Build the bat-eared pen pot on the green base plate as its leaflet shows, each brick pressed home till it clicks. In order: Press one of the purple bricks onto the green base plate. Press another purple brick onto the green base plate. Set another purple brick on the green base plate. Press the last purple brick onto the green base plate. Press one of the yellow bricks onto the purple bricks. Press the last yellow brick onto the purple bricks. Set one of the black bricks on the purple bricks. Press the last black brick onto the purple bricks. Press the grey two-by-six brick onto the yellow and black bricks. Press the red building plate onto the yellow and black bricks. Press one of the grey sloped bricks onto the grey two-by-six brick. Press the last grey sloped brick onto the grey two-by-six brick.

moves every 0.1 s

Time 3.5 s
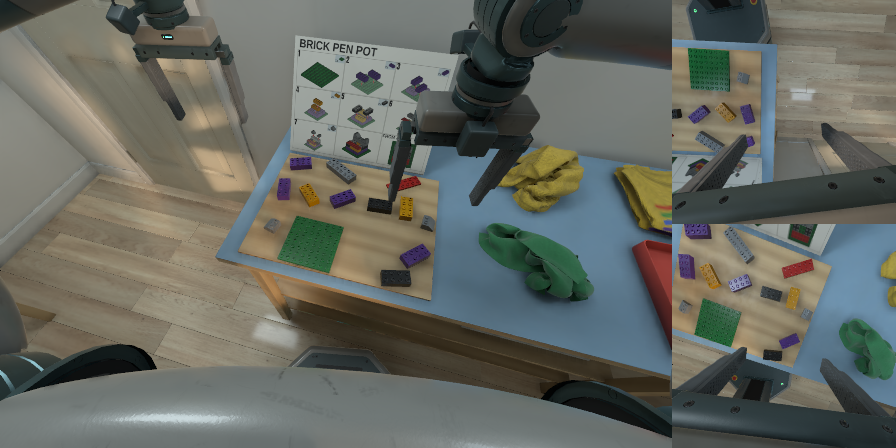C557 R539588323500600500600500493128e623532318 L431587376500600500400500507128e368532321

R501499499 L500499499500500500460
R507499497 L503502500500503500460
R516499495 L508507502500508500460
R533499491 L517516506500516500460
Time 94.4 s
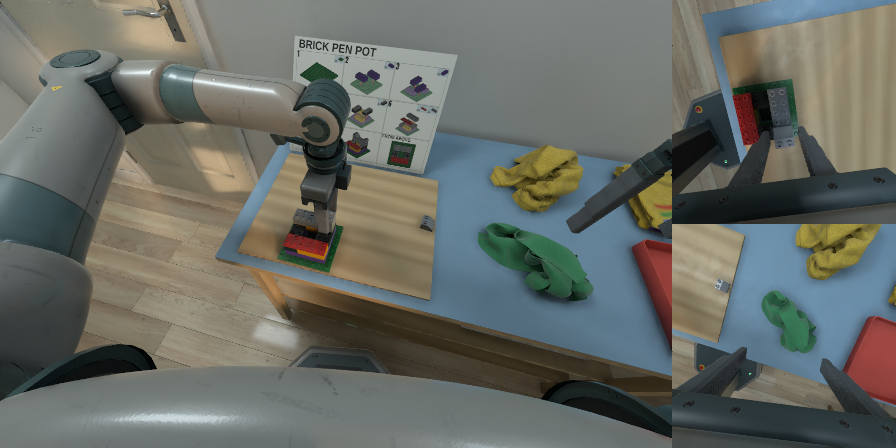C557 R607586306500600500600500493128e664543247 L493623335500600500528500596048e408555346

L504475500
L513469501
L529474503500501500500
L547489504500502500500
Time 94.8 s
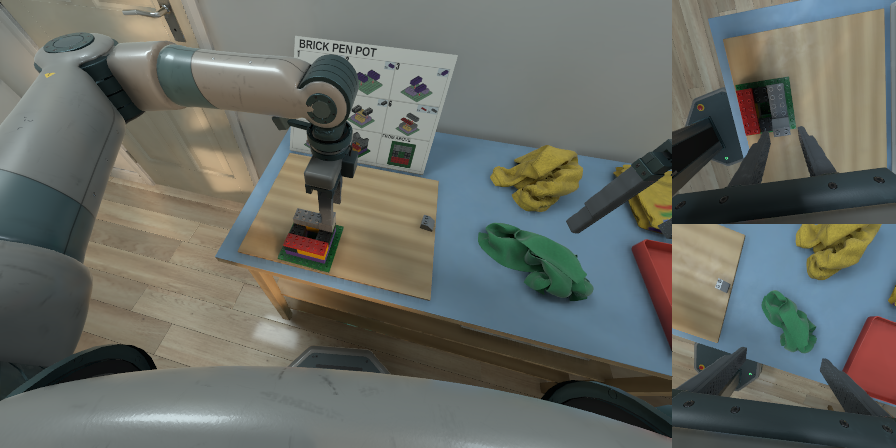C557 R607586306500600500600500493128e664543248 L496615336500600500529500596048e413550347

L560503506500503500500
L569513507501503500500e570508508
L572518508501503499500e571509505
Re500500501 L573520508501503499500
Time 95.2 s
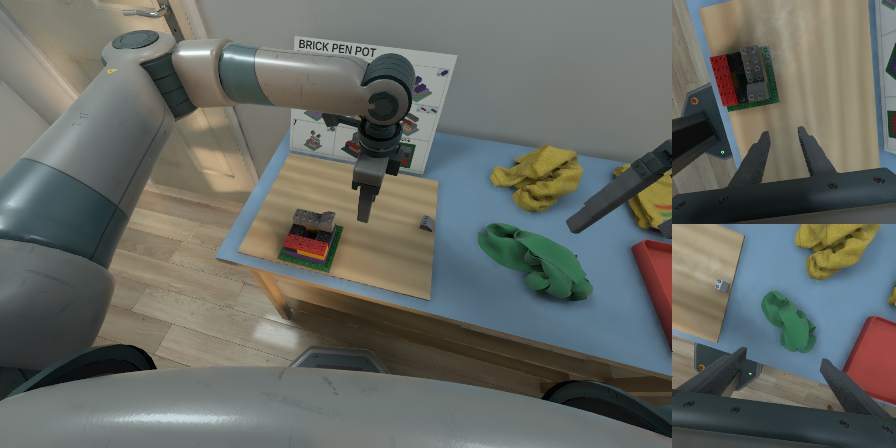C557 R607586306500600500600500493128e663543248 L517617338499600500532501595048e433551350

L572522508501503499500
L573521508501503499500
L569523507501503499500
L563523506501503499500
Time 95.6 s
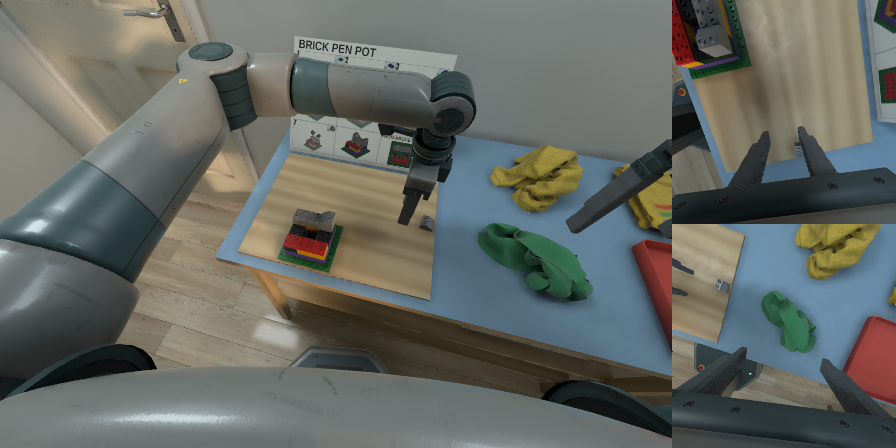C557 R607586306500600500600500493128e663543248 L541625341499600499535501594048e457554348

L549522506
L534521504501502499500
L519516502
L509509501
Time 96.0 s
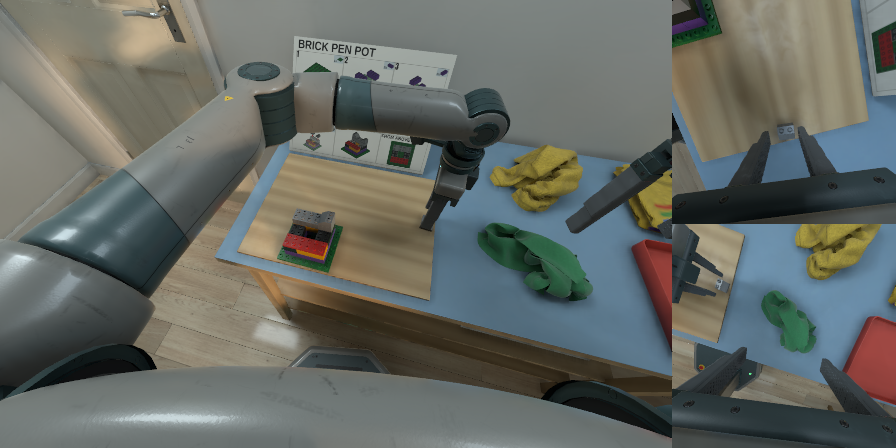C557 R607586306500600500600500493128e663543248 L554632343499600500537501593048e470559344

hold
hold
hold
L499506499
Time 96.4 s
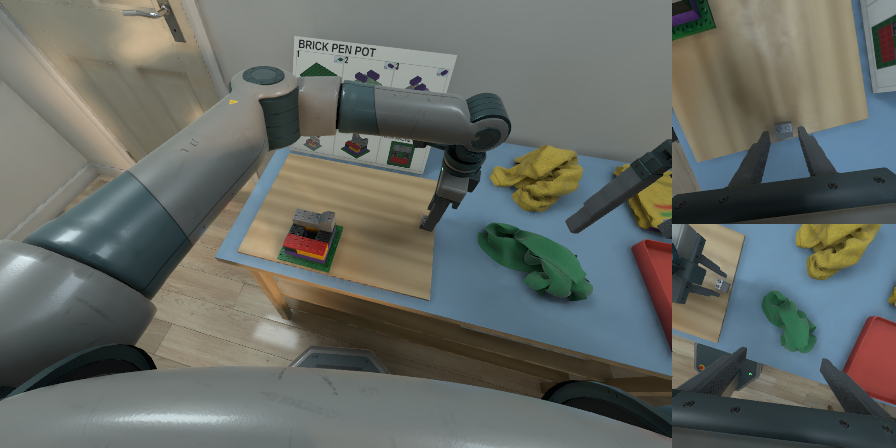C557 R607586306500600500600500493128e663543248 L555633343500600500537500593048e470560344

L499512499500499499500
L499516499
L499515500
L499510499
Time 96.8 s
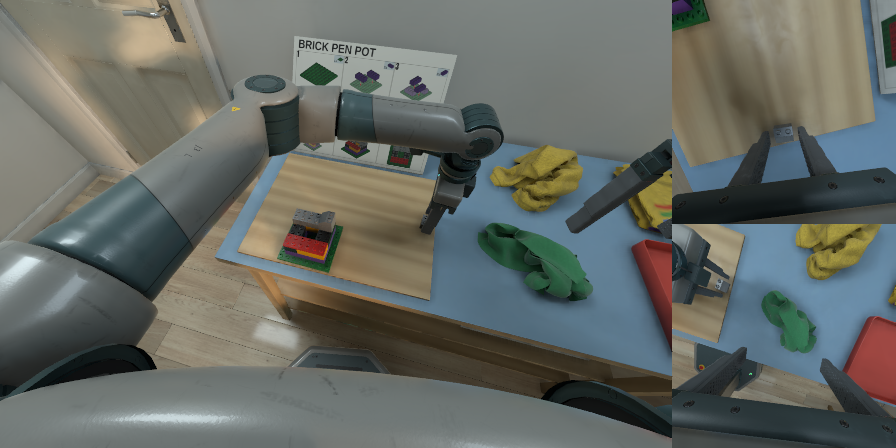C557 R607586306500600500600500493128e663543248 L555638343500600500537500593048e470563344

L499505499
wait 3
L499499499500500500460
L499499499500500500460
L499499499500500500460
hold
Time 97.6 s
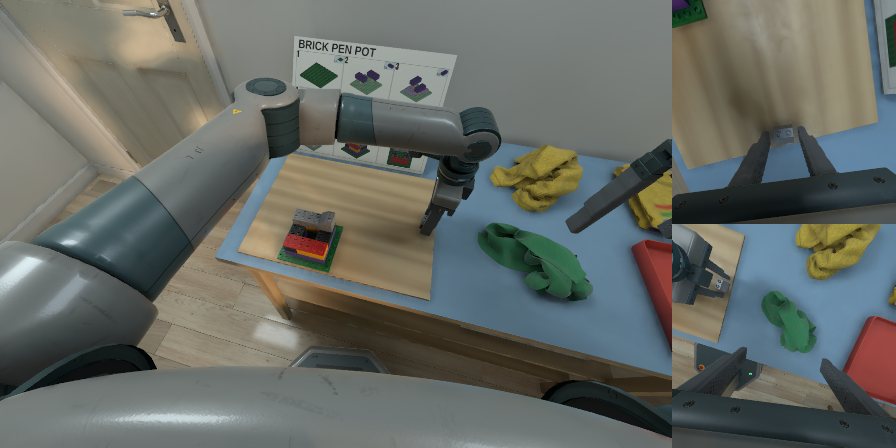C557 R607586306500600500600500493128e663543248 L555639343500600500537500593048e470564344

hold
L499499499500500500460
L499499499500500500490
L499499499500500500490
L499494499501500500490
L499485500
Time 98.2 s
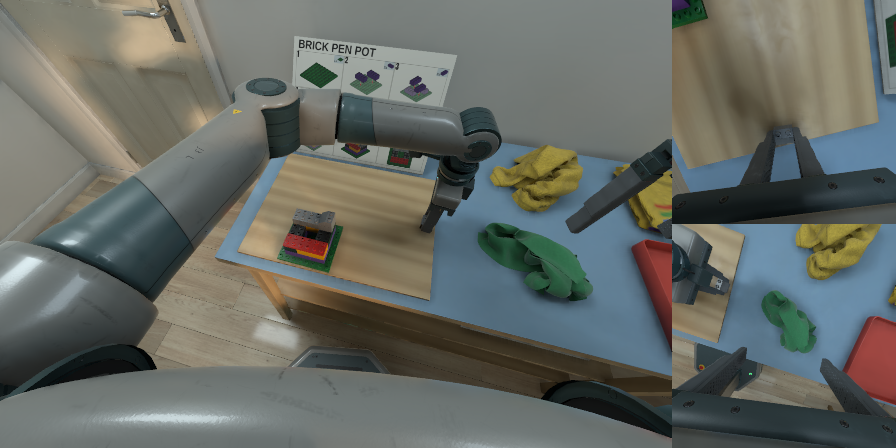C557 R607586306500600500600500493128e663543248 L555639343500600500537500593030e470564344

L495471500
L486458499
L471452498499499500500
L455453497499498500500e460472512
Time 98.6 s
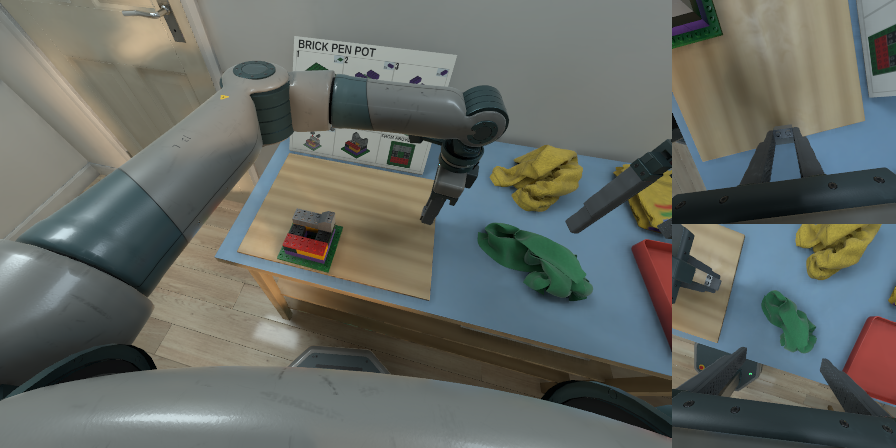C557 R607586306500600500600500493128e663543248 L552627343500600501536499593030e466557346

L441460497e445474513
L432467497500498501500e437479511
L427472496499498501500e433486508
L425475496499497501500e431487504
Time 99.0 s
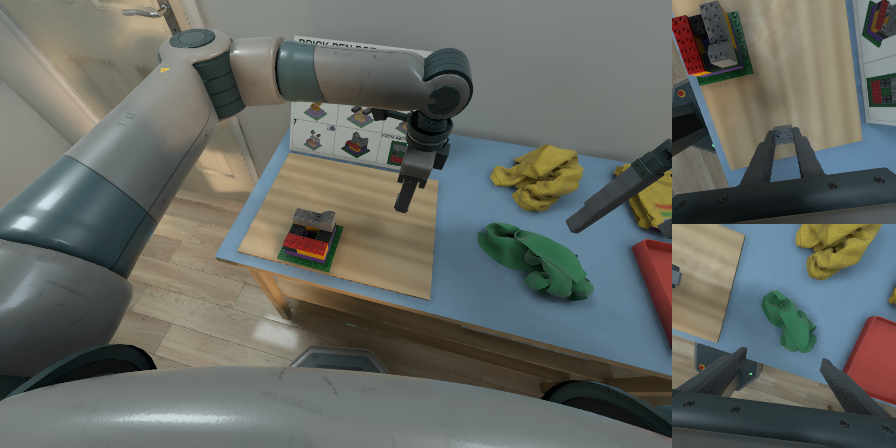C557 R607586306500600500600500493128e663543248 L532616342501600501534499594030e447550349

L424477496499497501500
L424480496499497501500
L424483495499497501500
L423487496
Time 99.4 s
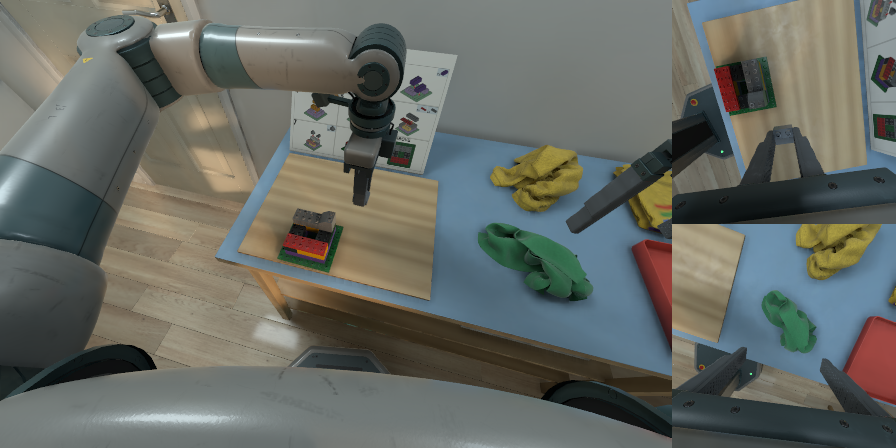C557 R607586306500600500600500493128e663543247 L508609341501600501531499595030e423546349

L423494496499498501500
L426502496500498501500
L436514496500498501500
L452527497500498501500e454515483
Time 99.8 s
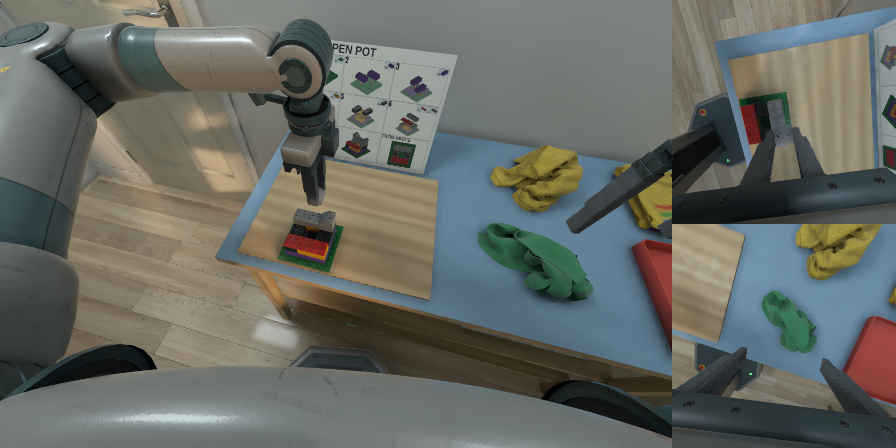C557 R607586306500600500600500493128e664543247 L485609340501600501529499596030e400547343

L470534498
L484532498
L493523499
L497513499
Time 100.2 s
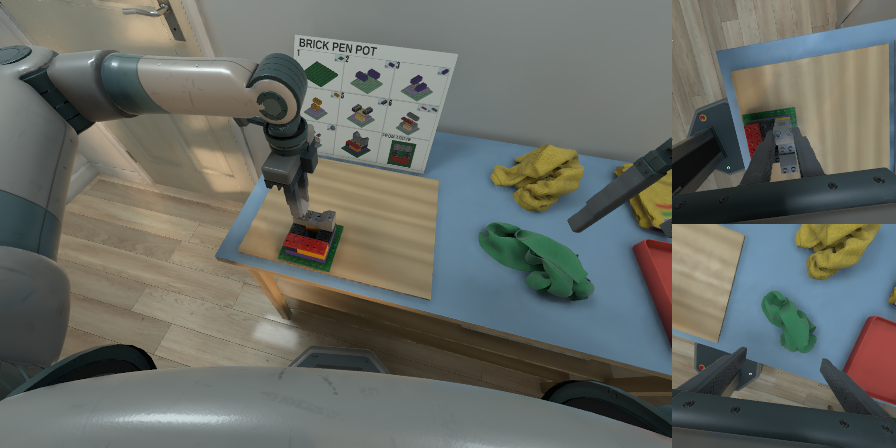C557 R608585306500600500600500493128e664543247 L477618340500600500528500596030e393552340

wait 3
L499499499
hold
L499500499
L499501499
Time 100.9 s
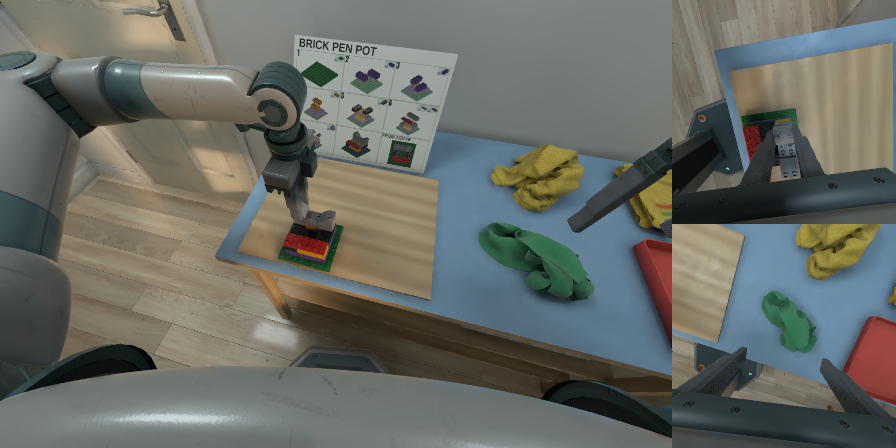C557 R607585306500600500600500493128e664543248 L477620340500600500528500596030e392553340

L499503499
L499505499
L499508499500500499500
L500511499
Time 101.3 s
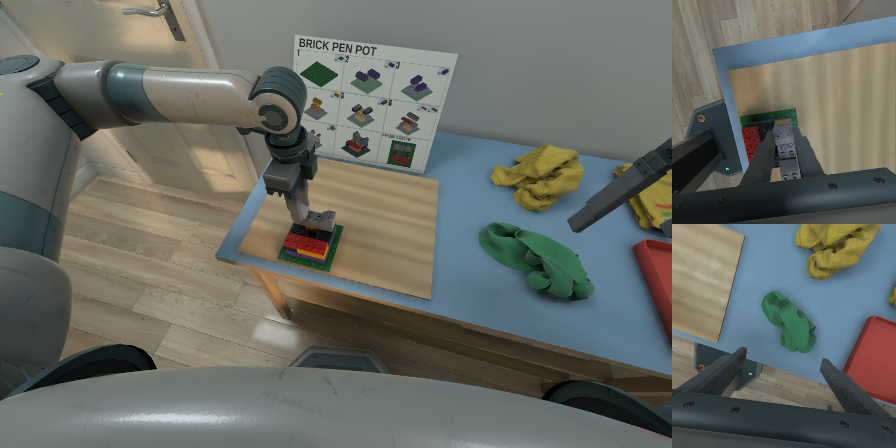C557 R607585306500600500600500493128e664543248 L477621340500600500528500596030e392554340

L499511499
L499512499
L499510499
hold
L499506499
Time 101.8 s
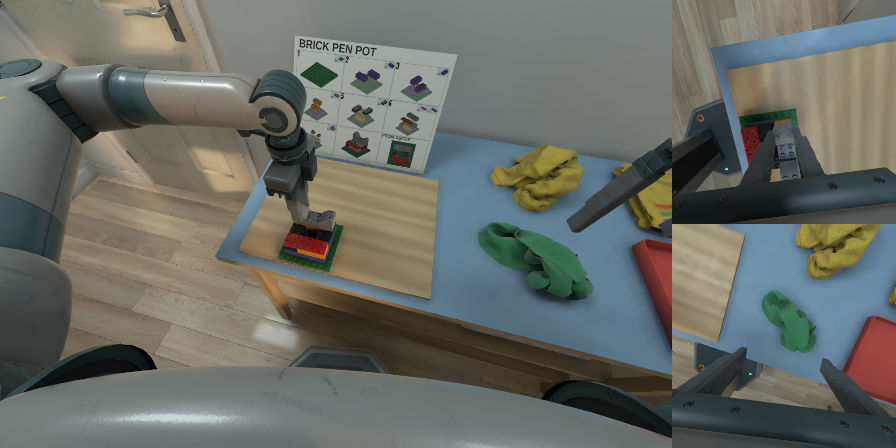C556 R607586306500600500600500493128e664543248 L477622340500600501528499596030e392555340

L499502499
L499501499
hold
hold
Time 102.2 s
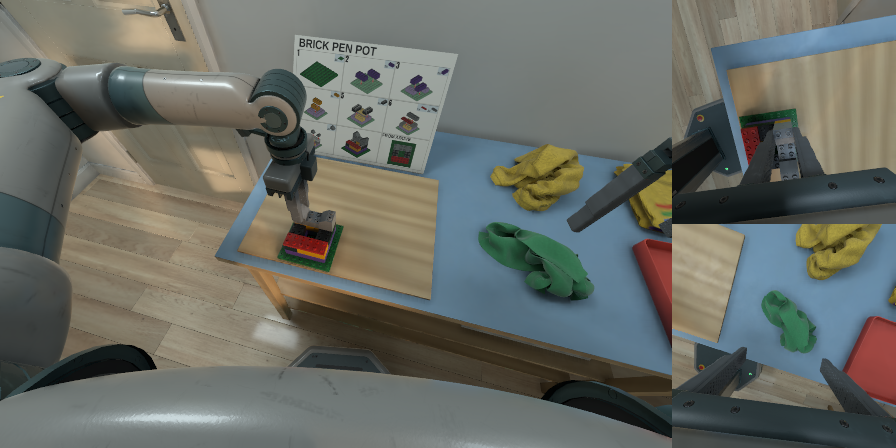C557 R607585306500600500600500493128e664543248 L477622340500600500528499596030e392555340

hold
L499501499500500500518
hold
hold
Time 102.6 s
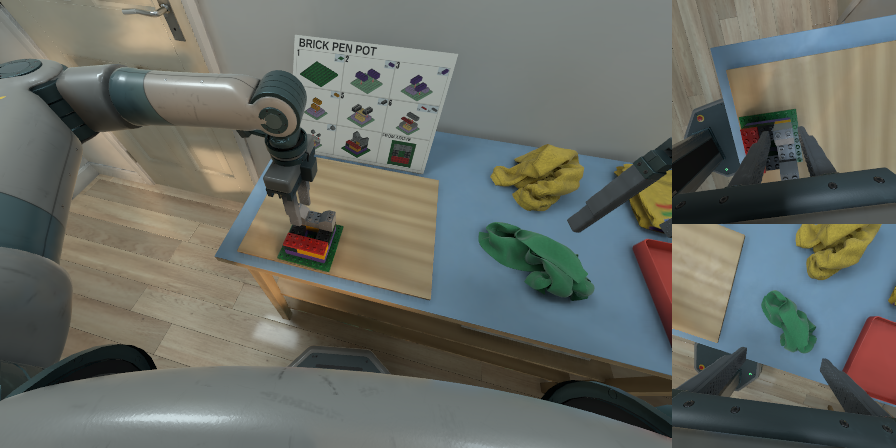C557 R607585306500600500600500493128e664543248 L477623340500600500528500596048e392555339

hold
L499494499
L499486499
L496474499
L489462499
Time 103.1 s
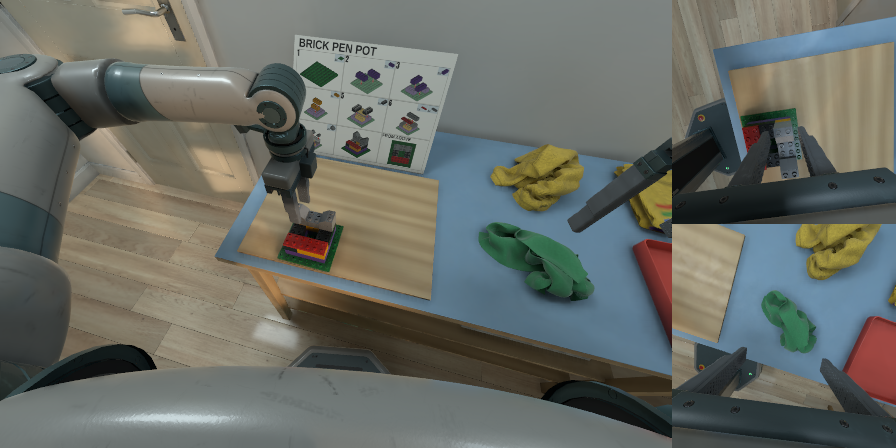C557 R607585306500600500600500493128e664543248 L477619340500600500528499596048e392553339

L476455499
L462454499
L453459499
L452467499
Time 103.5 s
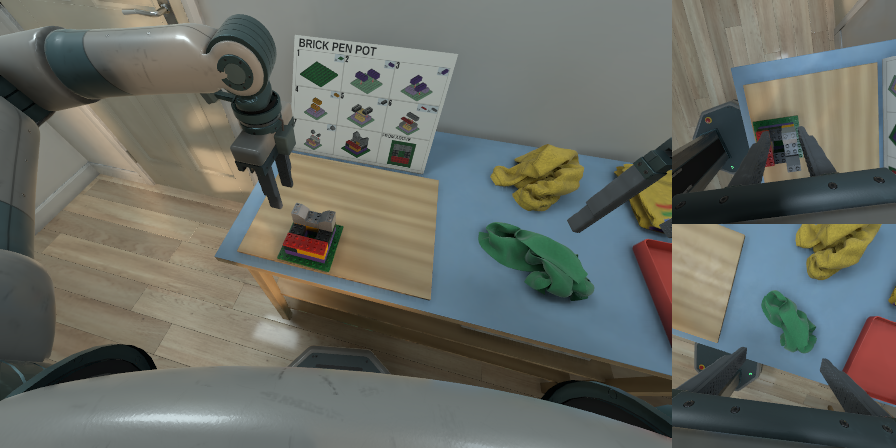C557 R607585306500600500600500493128e664543248 L467605340501600501528499596048e382545334

L459475499
L468482499
L479488499
hold
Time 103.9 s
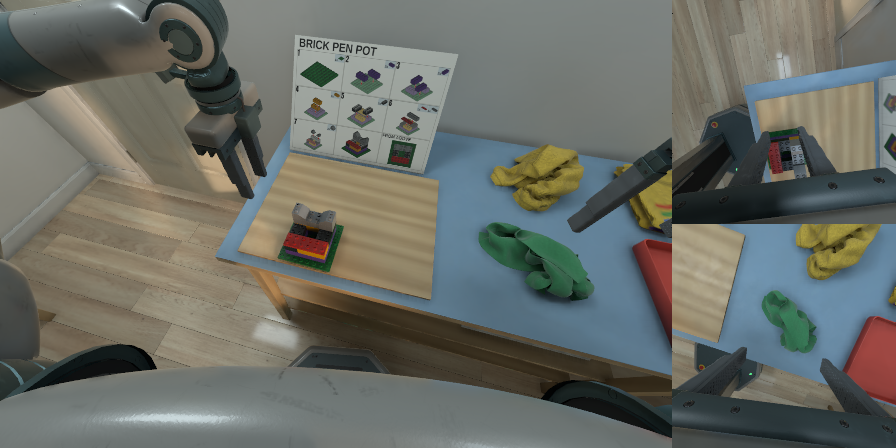C557 R608585306500600500600500493128e664543248 L456598340501600501528499596048e372542327

hold
hold
hold
hold
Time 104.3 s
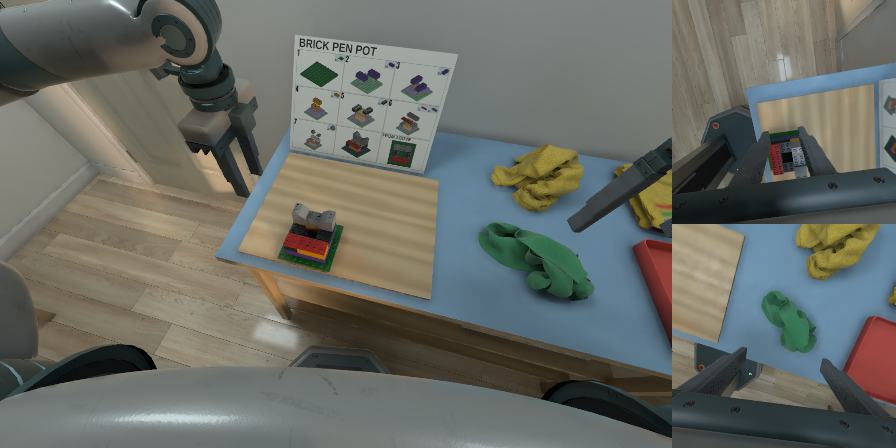C557 R608585306500600500600500493128e664543248 L455598340500600500528500596048e371542326

hold
hold
hold
hold
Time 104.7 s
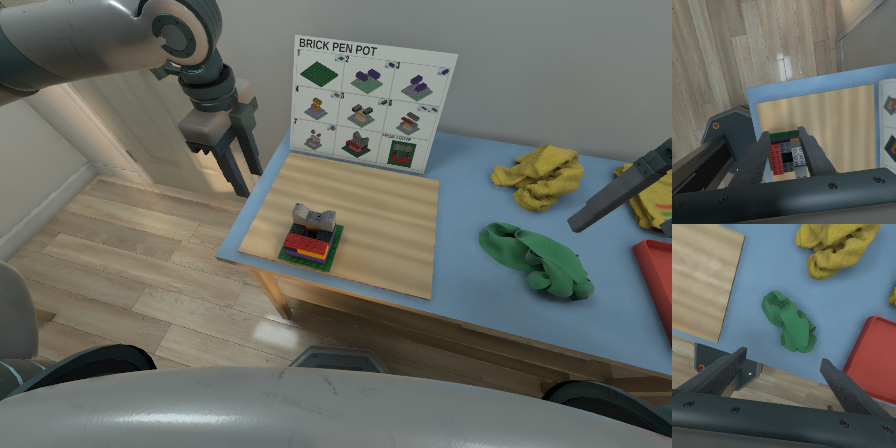C557 R608585306500600500600500493128e664543248 L455598340500600500528500596048e372542327

hold
hold
hold
hold
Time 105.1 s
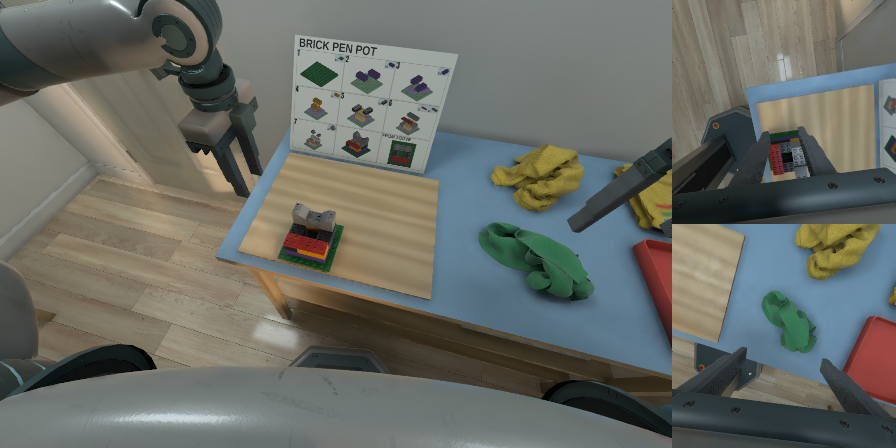C557 R608585306500600500600500493128e664543248 L455598340500600500528500596048e372542327

done
